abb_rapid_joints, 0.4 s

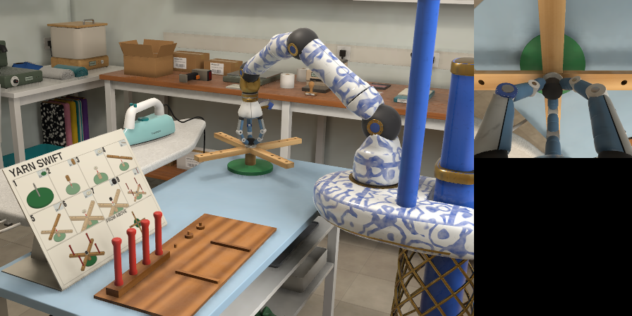R joints 5 47 -26 77 19 61 -154, 576 -205 891, -2 -4 -100, -52 85 -2, 24, tips 0 -21 146, 18 10 146, -16 9 145. Torso joints 504. Base. Camera -321 1633 1465, 44 -85 -30, -89 -46 2
MoveAbsJ [4.8,47.0,-26.1,77.0,18.7,60.7,-154.2], vmax, fine, tool0;
g_MoveTo 23.7;
Set_thumb [0.0,-21.3,145.8];
Set_index [17.5,10.0,145.5];
Set_middle [-15.7,9.1,145.4];
Set_torso [503.7];
Set_base [0.0,0.0,0.0];

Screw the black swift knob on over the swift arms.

MoveAbsJ [-0.1,50.1,-36.5,75.7,28.5,64.4,-108.8], vmax, fine, tool0;
g_MoveTo 9.1;
Set_thumb [0.0,0.9,134.1];
Set_index [-8.6,-7.6,127.5];
Set_middle [7.4,-7.8,130.3];
